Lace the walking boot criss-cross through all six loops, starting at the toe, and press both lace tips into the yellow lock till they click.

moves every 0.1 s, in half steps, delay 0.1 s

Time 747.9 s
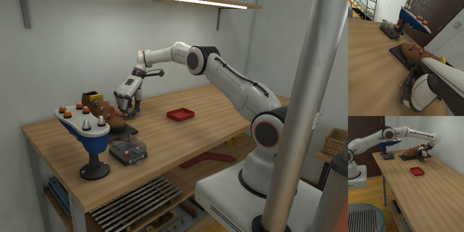C522 R455614517501600500446500416000t524555656i526575658m509563592r486560582l469558574e529531466

R504504496t500505498i501495497
R503504497t500502499i500498499
Rt500499500i500501500
hold
Rt500498500i500502500
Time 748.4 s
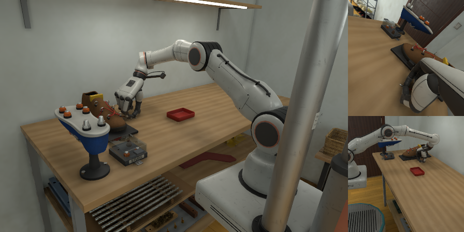C522 R456615516500600500446500416000t524554655i526575657m509563592r486560582l469558574e530529465

Rt500497500i499503501
Rt500495500i499507501m500500501r500500501l500500501
Rt500492500i498512501m500501505r500499503l500499502
Ri498512501m500500506r500496505l501496504
Rt501495500i499509501m499500506r500497506l501498507
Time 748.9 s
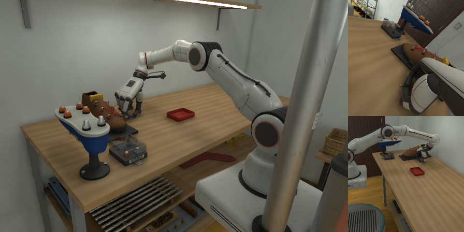C522 R456615516500600500446500416004t524547655i526583656m510563595r486559584l469557576e530529465

Rr500498505
Rt500501500m500499507r500500507l501501506
Rt500505499i499500500m500499506r500500504l501500503
Rt500507498i500497499m500500501r500501500l501501499
Rt500506498i500496499m500500495r500500496l501500496
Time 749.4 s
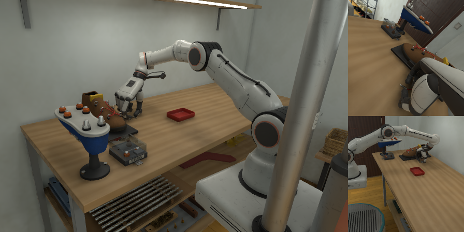C522 R456615516500600500446500416005t525548654i525587656m509562605r486557593l470555584e530529465

Rr500500496l501500496
Rm500500495r500500496l501500496
R503498500m500500496r500500496l500501496
Rm500500496r499501496
Rt500496502i500501502m500500509r499501506l500499506
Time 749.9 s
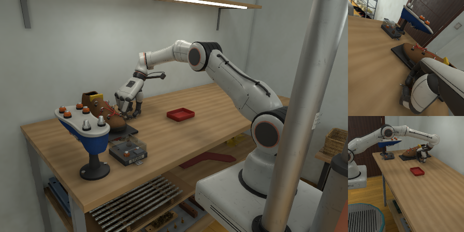C522 R456615516500600500446500416000t525553653i526584655m509562596r486557586l470556577e530530465

Rr499502507
Rr500501505
Ri499501502r500500503l500500502
hold
Ri499502502r500499501
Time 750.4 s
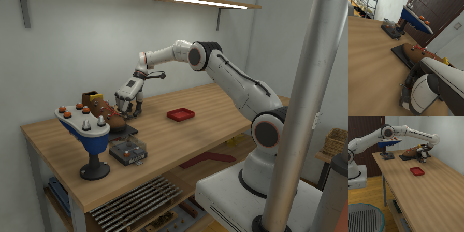C522 R456615516500600500446500416002t525549655i526583656m509562606r486558593l470555585e530530465

hold
hold
R496500504
R491498508t500503500i500498501
R493498507t500506500i501495500
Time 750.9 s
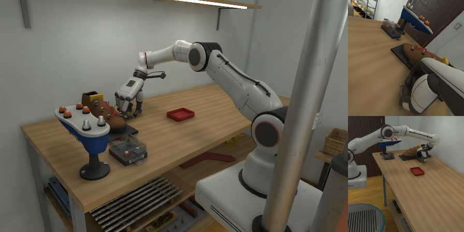C522 R455615517500600500446500416003t525549655i525584657m509562606r486557594l470555585e529532466

Ri501494500
Rt500504500i501494500
Rt500503500i501495500
Rt500503500i500496500
Rt500504500
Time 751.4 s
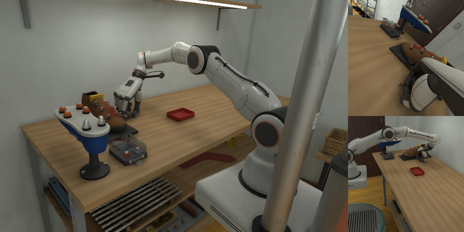C522 R454615517500600500446500416000t525556655i527576657m509562606r486557594l470555585e529532466

Rt500505500i499500500
R503496500t500501499i500498499
R503480500t500503498i501495498m500500497r500500497l501501498
R501464499m500499495r500500496l501501496
R501468499t500503498r500500496
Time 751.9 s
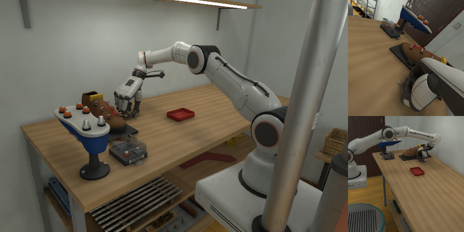C522 R455612518500600500446500416000t524557655i527574657m509562604r486557592l470556583e529531466

Rm500500495r500500496l500500496
Rt500503498i500497498r500501497l500501497
Rm500501497r500501497
hold
hold
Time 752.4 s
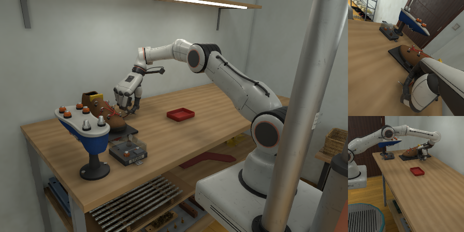C522 R454609518500600500446500416000t524557655i527574657m510562597r486558586l470557578e529531466

R501500499
hold
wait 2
R501502499
R501506499
R501514499
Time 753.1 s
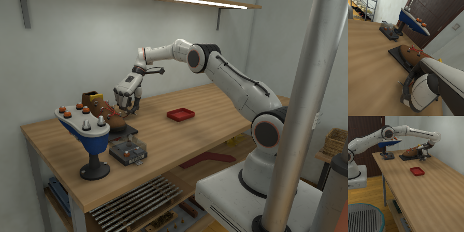C522 R454610518500600500446500416000t524557655i527574657m510562597r486558586l470557578e529532466

R501516499
R501516499
R501514499
R503510500
R503504500r500501500
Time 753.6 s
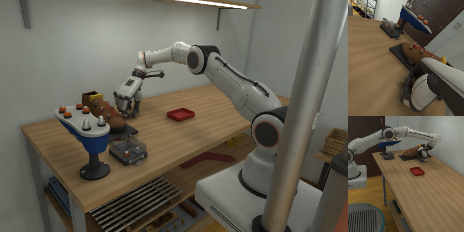C522 R454615517500600500446500416000t524557655i527574657m510562597r486558586l470557578e529533466

Rt500500499i500500499m499500502r500500502l501499501
Rt500496500i499506500m499500503r500500503l501498504
Rt500493500i499510500r500498505l500499506
Rt500493500i499510501m500500503
Rt500494501i499508502m500500503r500500503
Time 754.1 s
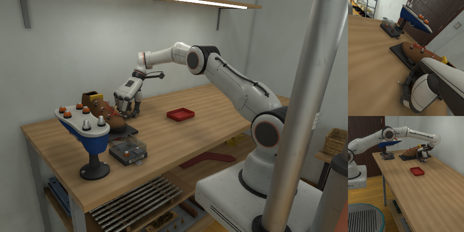C522 R454615518500600500446500416000t524552654i526580655m509562600r486557591l470556583e529533466

Rt500496501i499506502m500500503r500501502
Rm500500503
R501502499i499504502
Rt500499500m500500502
hold
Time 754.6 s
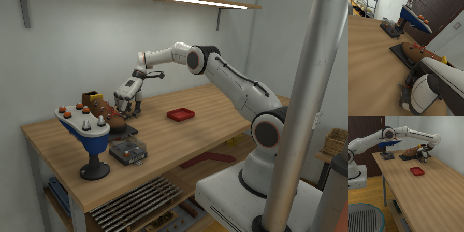C522 R454615518500600500446500416004t524548655i526585656m509562605r486557593l469556584e529533466

Ri499503502
Rt500502499i499500500m500500499
R503502497t500505498i500498499m500500496r499501497l501500497
R506498497m500499495r500500496
R511494498i500498500m500500495r500500496l501501496
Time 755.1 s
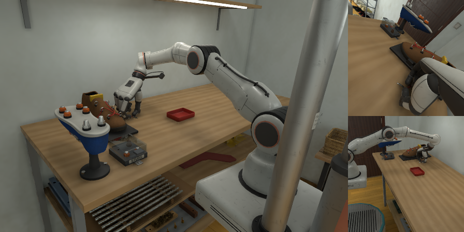C522 R455615517500600500446500416000t524551653i526583655m509562602r486558591l470556582e529532466

Rt500501500m500500495r500500496l501501496
R504496499t500497502i500502502m500500503r500500503l500500503
Rm500502505r500500506l500499502
Rt500503501i500496501m500500507l500499504
Rt500505500i500495500l500499502
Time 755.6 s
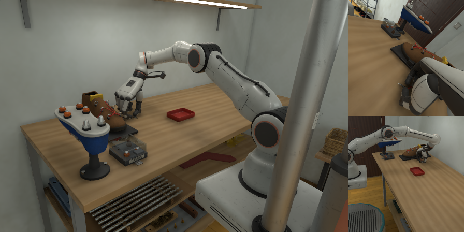C522 R456615517500600500446500416001t524551655i526583657m509563604r486557593l470556583e530531466

Rt500505500i500495500
Rt500504500i501495500
Ri501495500
Rt500503500i501495500
Rt500504500i500495499
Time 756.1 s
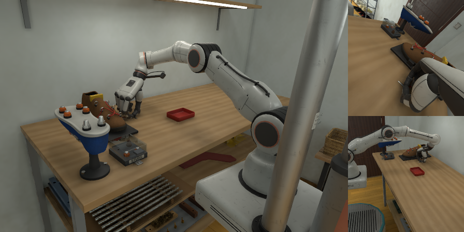C522 R456615517500600500446500416000t524557655i527575657m509561606r486557594l470555584e530531466

Ri500495499
R501488499t500501499i500498499
R501470499t501504498i501496498m500500497r500500497l501501498
R501466499m500499495r500500496l501501496
R504480499t500503498r500500496
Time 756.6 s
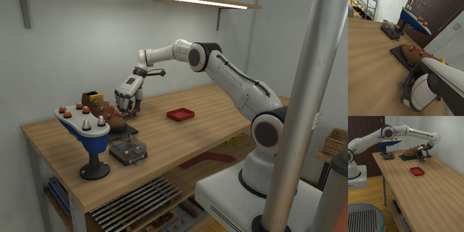C522 R456610517500600500446500416000t525557655i527574657m509561603r486557592l470556582e530530465

Rm500500496r500500496l500500497
R501498499i500497498m500501497r499501496l500501497
Rm500501497
hold
hold
R500492503499508501500
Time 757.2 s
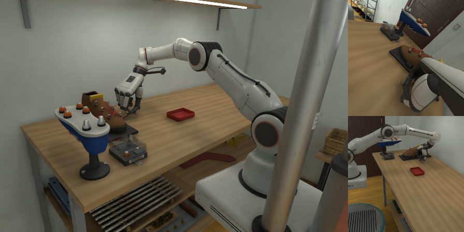C522 R456610517500600500446500416000t524557655i527574657m510562598r486558587l469557578e530529465

R497486508496516504500
R494480514495528507500
R489476515494540508500
R490470509494548511500
R491468502495550513500t500504498m499500499r500501499
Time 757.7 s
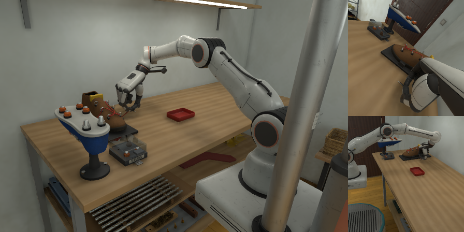C522 R453605520496600496427494432000t524557655i527574657m510562598r486558587l469557578e535522464

R493466493498552513500i501496498m500501498r500501498l501500499
R492468485499552514500t501505498m500501497
R490468480499550514500m500501497r500501497l500501498
R487470477498548513500m500500497r500501497l500501498
R482470471495544513500l500501498
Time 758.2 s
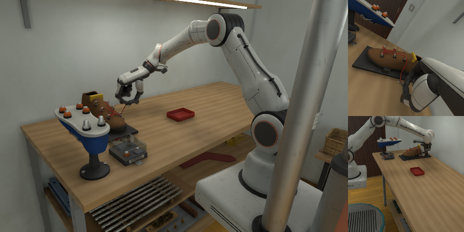C522 R449597517483599497405483473000t525557655i527574657m509563594r486559584l469558576e545502450

R476472468494544511500m500500498r500501498
R473472465492542510500
R474472462492540510500
R473474465495534510500
R472476466498526507500
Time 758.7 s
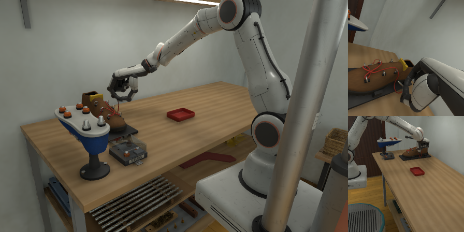C522 R441590509474596499404474513000t525557655i527574657m509563592r486560582l469559574e550492436

R469480466503518506500
R469482469506512503500
R470484470507506502500
R472482472507500502500
R473486473507488499500t500504498
